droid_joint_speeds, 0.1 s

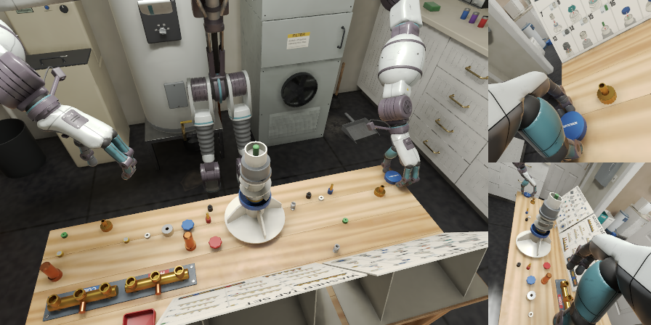R joints 101 83 -102 116 106 -49 -33, 528 -355 332, 0 1 -100, 53 85 1, 84, tips 21 6 153, 33 110 155, 9 110 154. L joints 31 80 -64 103 22 -34 78, 507 555 24, 0 0 -100, -97 -26 0, 51, tips 22 -21 153, 34 -92 155, 9 -92 155. Torso joints 565. Camera 1079 -138 835, -68 15 -72, 23 97 -2

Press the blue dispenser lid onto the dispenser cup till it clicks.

[0.00, 0.00, 0.00, 0.00, 0.00, 0.00, 0.00, 0.30, 0.000, 0.000, 0.000, 0.000, 0.000, 0.000, 0.000, 0.000, 0.000, 0.04, 0.12, 0.04, 0.14, 0.13, -0.06, -0.07, 0.70, 0.000, 0.000, 0.000, 0.000, 0.000, 0.000, 0.000, 0.000, 0.000, 0.000]
